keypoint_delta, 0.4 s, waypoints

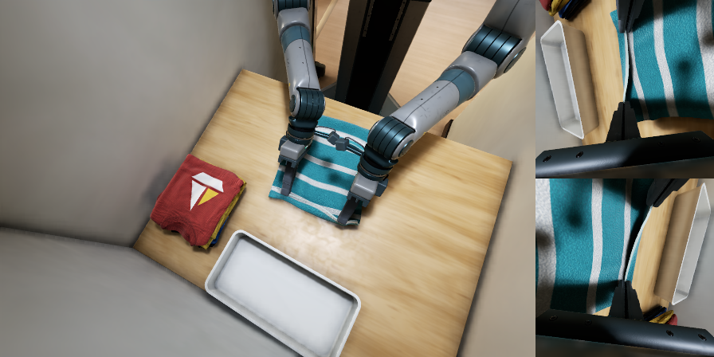R -44 788 236, -25 77 -59, -35 -64 -68, 3. L 107 759 145, -29 84 -46, 38 54 75, 2. Camera 812, -12 94 33, 99 12 0

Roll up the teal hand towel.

R500500500498497497502503504 L512504524490485478494487487
